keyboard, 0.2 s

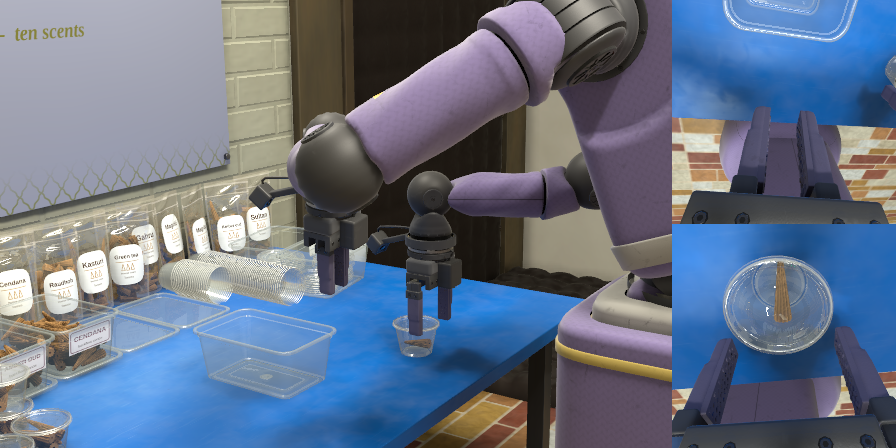R 123 437 1261, 0 100 0, 59 0 81, 68. L -10 331 1109, -1 99 15, 56 -12 82, 18. Camera 491, -1 23 97, 100 2 0

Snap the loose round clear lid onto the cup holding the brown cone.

R> a5 w4
